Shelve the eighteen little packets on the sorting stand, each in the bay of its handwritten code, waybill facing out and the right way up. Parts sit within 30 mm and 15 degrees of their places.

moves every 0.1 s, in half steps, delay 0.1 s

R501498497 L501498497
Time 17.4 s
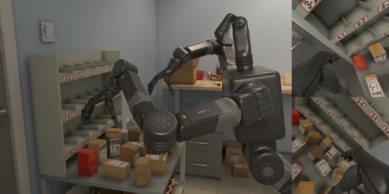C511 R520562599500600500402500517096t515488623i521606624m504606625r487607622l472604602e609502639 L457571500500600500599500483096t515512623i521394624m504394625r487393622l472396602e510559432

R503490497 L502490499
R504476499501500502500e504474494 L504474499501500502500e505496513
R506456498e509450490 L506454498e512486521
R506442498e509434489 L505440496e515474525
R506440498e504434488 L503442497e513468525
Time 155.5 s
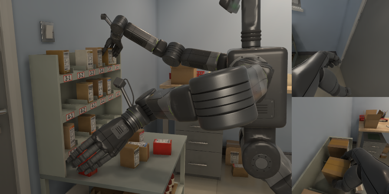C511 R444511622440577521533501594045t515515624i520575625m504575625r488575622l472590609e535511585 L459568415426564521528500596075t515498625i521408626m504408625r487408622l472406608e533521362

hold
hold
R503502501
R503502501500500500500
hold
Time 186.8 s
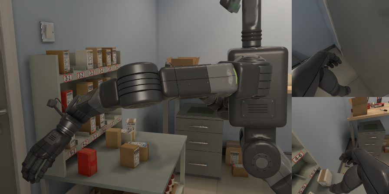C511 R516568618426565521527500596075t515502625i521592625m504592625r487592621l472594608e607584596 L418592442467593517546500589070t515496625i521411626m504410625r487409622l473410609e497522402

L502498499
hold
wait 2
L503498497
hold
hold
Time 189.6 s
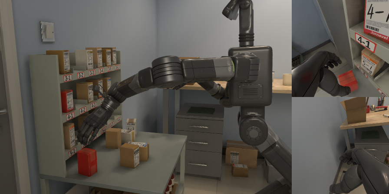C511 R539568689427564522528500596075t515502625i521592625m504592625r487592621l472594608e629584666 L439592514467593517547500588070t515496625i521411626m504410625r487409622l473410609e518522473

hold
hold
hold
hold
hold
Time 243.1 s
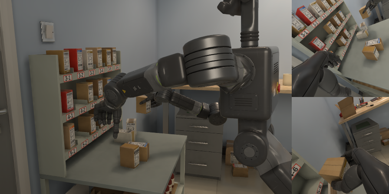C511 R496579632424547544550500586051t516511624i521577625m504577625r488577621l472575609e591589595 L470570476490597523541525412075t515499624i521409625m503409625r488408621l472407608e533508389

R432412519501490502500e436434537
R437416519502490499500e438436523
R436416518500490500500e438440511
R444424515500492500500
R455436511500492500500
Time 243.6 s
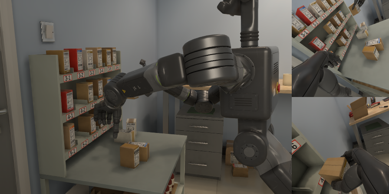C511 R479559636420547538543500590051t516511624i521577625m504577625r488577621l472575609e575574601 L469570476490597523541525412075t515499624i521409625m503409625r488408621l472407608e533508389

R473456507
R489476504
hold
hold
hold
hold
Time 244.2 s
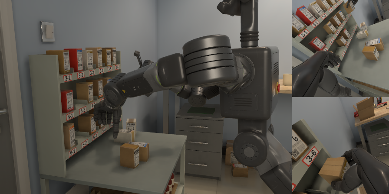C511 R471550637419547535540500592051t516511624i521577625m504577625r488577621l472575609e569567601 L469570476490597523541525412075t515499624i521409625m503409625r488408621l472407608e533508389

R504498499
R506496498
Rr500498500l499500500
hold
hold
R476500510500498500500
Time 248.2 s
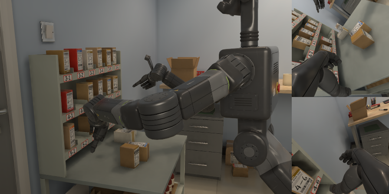C511 R491558641423553536542501591075t515502624i521592625m504592625r487592622l473590609e581575606 L452594498467593517482512402075t515499624i521409625m503409625r488408621l472407608e510540406

R613516529496504493500e588526527 L473538545490526520500
R613516529498504494500e591522524 L479532537491522518500
R613516527498504494500e594520523 L485524530494518513500
R614516524496504495500e596514520 L493514517496510508500
R612514523496504495500
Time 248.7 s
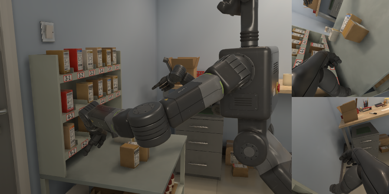C511 R519562647427557537545501589075t515502624i521592625m504592625r487592622l473590609e603581612 L445603508457589518462501407075t515499624i521409625m503409625r488408621l472407608e503549418

R611514521498506494500 L500496500
R611516521497506492500 L502496499500500500500
R608514520497506492500e603494505
R604512519497506492500e602488501
R589510514498504494500e588486497
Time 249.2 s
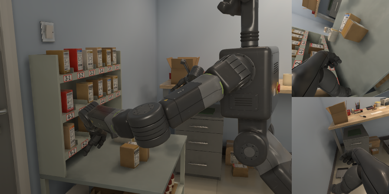C511 R546566653431562538549500587075t515502624i521592625m504592625r487592622l473590609e629583614 L445603508457588518462500408075t515499624i521409625m503409625r488408621l472407608e502550419

R569508510499504496500e568490494
R540504505
R513500502499502498500
R500498500
hold
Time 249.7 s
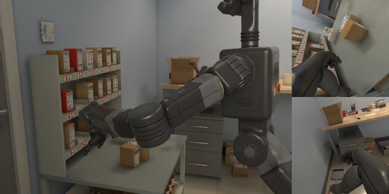C511 R558568654434564539551500586075t515502624i521592625m504592625r487592622l473590609e643580613 L445603508457588518462500408075t515499624i521409625m503409625r488408621l472407608e502550419

hold
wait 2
R500500500 L501498497
hold
L499498498
hold
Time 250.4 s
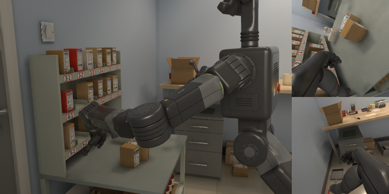C511 R558568654434564539551500586075t515502624i521592625m504592625r487592622l473590609e643580614 L445603508457588518462500408075t515499624i521409625m503409625r488408621l472407608e503550419

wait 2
B501498500
B502491500
B504482500
R502502506 B507471500
L504496507 B510462500
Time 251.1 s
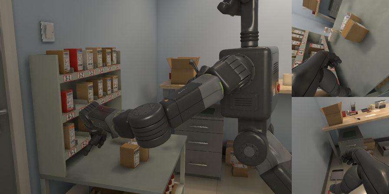C511 R559567657434564539551499586075t515502624i521592625m504592625r487592622l473590609e644580617 L446603510457588518462501408075t515499624i521409625m503409625r488408621l472407608e504550422

B511453500
B513447499
B514440499
B516436500
B517432500
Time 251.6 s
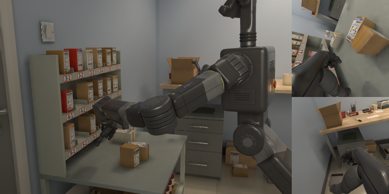C511 R567568682434564539551500586075t515502624i521592625m504592625r487592622l473590609e651580641 L454603535457588518462500408075t515499624i521409625m503409625r488408621l472407608e511550447

B517431500
B517430499
B517430500
B516433499
B515437500
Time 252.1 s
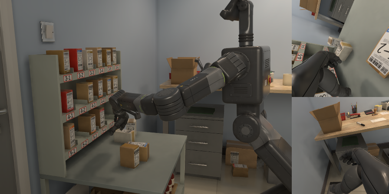C511 R578568717434564539551500586075t515502624i521592625m504592625r487592622l473590609e662581676 L464603571457588518462500408075t515499624i521409625m503409625r488408621l472407608e521550482

B514442499
B513449500
B511456500
B509464500
B506474500
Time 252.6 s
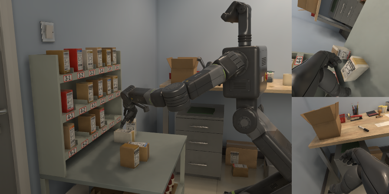C511 R587568746434564539551500586075t515502624i521592625m504592625r487592622l473590609e671580704 L473603600457588518462500408075t515499624i521409625m503409625r488408621l472407608e530550510

B504484500
hold
hold
hold
hold
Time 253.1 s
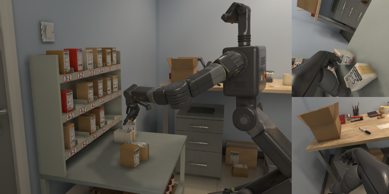C511 R589568753434564539551500586075t515502624i521592625m504592625r487592622l473590609e673581712 L475603607457588518462500408075t515499624i521409625m503409625r488408621l472407608e532550518

hold
hold
hold
hold
L499502498
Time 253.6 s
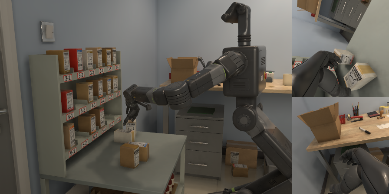C511 R589568753434564539551500586075t515502624i521592625m504592625r487592622l473590609e673581712 L475603607457588518462500408075t515499624i521409625m503409625r488408621l472407608e532550518

L497522499
L495546498
L492564501
L487568500
L489564504
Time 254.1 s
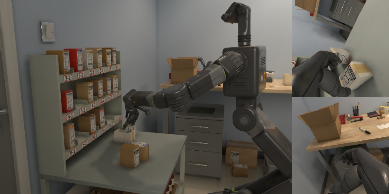C511 R589568753434564539551500586075t515502624i521592625m504592625r487592622l473590609e673581712 L474611606457588518462500408075t515499624i521409625m503409625r488408621l472407608e533554519

L491552503
L492538503
L494526502
L496512501
hold
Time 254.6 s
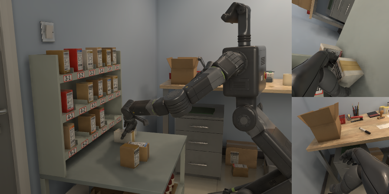C511 R589568753434564539551500586075t515502624i521592625m504592625r487592622l473590609e673580712 L472623607457589518462500408075t515499624i521409625m503409625r488408621l472407608e533560525

L500498500
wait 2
Lt500495500i500505500m501505500r500505500l500505501
hold
Lt500495500i500505500m500505500r500505500l500504501
Lt500495500i500505500m500505500r500505500l500506500
Lt500495500i500505500m500505500r500505500l500506500
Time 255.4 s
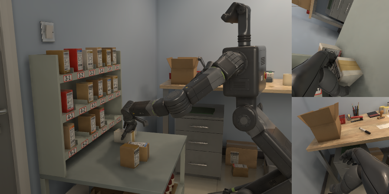C511 R589568753434564539551500586075t515502624i521592625m504592625r487592622l473590609e673581712 L472624607457588518462500408066t515494624i521413625m504413625r488413621l472412609e533560525

Lt500495500i500505500m500505500r500505500l500505500
Lt500496500i500505500m500505500r500505500l500505500
Lt500496500i500505500m500505500r500505500l500506500
Lt500496500i500505500m500505500r500505500
Lt499500500i499500500m500499500r500505500
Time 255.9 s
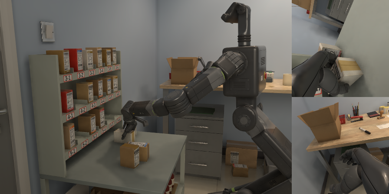C511 R589568753434564539551500586075t515502624i521592625m504592625r487592622l473590609e673581712 L472624607457588518462500408053t515488624i521421625m504420625r488420621l472421609e533560525

Lt500494500i500502500m499500500
Lt500488499i500504500m500501500r500501500
Lt501484498i500507499m500504499r500502500
Li500507499
L500486500502498499500t500485498i500510498m500506499l500503500
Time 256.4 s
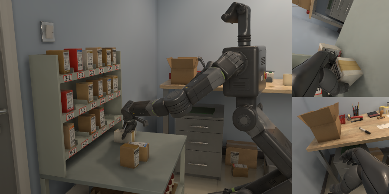C511 R589568753434564539551500586075t515502624i521592625m504592625r487592622l473590609e673581712 L472624607457588518462500408050t516487624i521422626m504421625r488422622l472423609e533560525

L501464502504494499500r500504499
L502446506507484496500
L503440509510474492500i499509499m500504499e498470475
L506448511513468489500
L504454511515464488500
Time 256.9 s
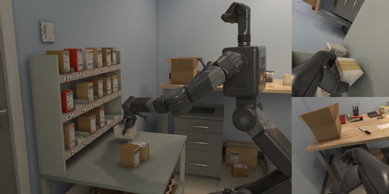C511 R589568753434564539551500586075t515502624i521592625m504592625r487592622l473590609e673581712 L472616608458589517471505404049t516487624i521423625m504423625r487423621l472426609e533557522

L504458511515464488500
L502460512515464488500
L504464511516464486500
L501466510518464485500
L501466508519464487500
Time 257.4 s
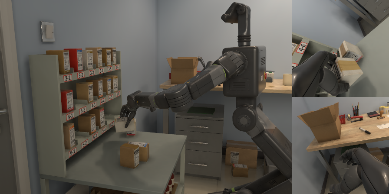C511 R589568753434564539551500586075t515502624i521592625m504592625r487592622l473590609e673581712 L472606611462591516502519402049t516487624i521423625m504423625r487423621l472426609e534552517

L499468509519466487500
L498468507519466487500t498485498
L496470506519464487500
L496470506520464489500
L496472508520466489500
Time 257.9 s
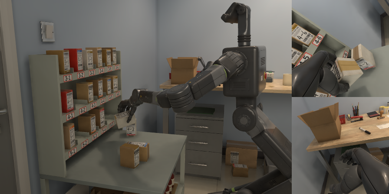C511 R589568753434564539551500586075t515502624i521592625m504592625r487592622l473590609e673581712 L472598613467592520534532412049t515487624i521423625m504423625r487423621l472426609e535553515

L496472506521466488500
L495474504521466488500
L495476504522466490500
L497478503520466491500
L497480503520464491500
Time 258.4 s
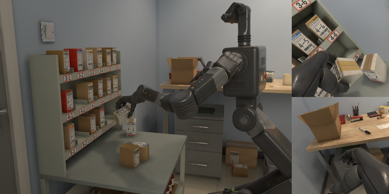C511 R589568753434564539551500586075t515502624i521592625m504592625r487592622l473590609e673581712 L471592614468591528561542432049t515487624i521423625m504423625r487423621l472426609e539560516

L497480503522464490500
L496484501523466492500
L498484501523466494500
L500486500521466495500
L501488502521468495500
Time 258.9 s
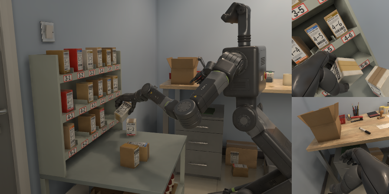C511 R589568753434564539551500586075t515502624i521592625m504592625r487592622l473590609e673581712 L470588615466587535580547463049t515487624i521423625m504423625r487423621l472426609e544572521

L500490500523468494500
L500492500523466494500
L500492500524466496500
L502494499522466497500
L501496497524468496500e528538545
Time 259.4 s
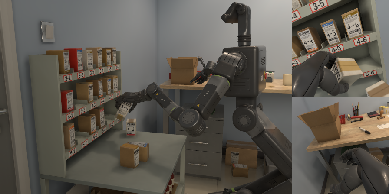C511 R589568753434564539551500586075t515502624i521592625m504592625r487592622l473590609e673581712 L469586615459581541589546497049t515487624i521423625m504423625r487423621l472426609e551584531

L501498497525468498500
L502500499525466498500
L502500499525466498500
L502502499525468498500e529528554
L501504497523468500500
